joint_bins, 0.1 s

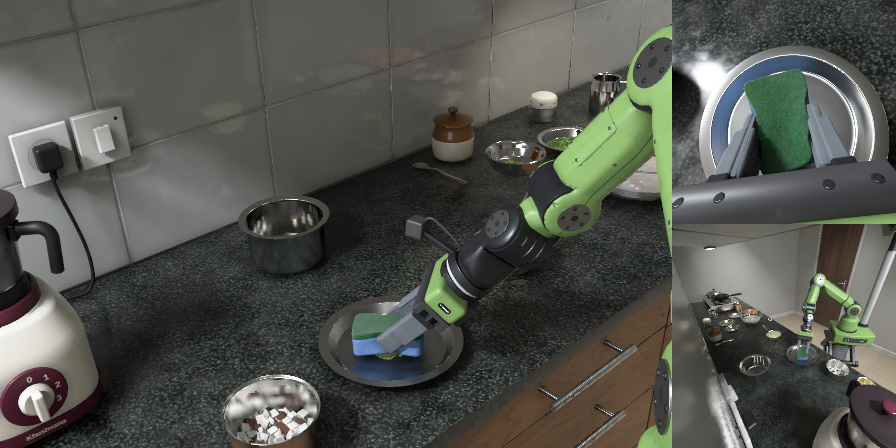R joints 96 53 36 121 -13 -6 112, 312 -344 896, 69 -11 -72, -16 -99 0, 47. Torso joints 216. Camera 252 458 1508, 14 -86 -48, -99 -12 -7

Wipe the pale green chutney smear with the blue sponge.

128 128 128 129 128 127 128 122 128
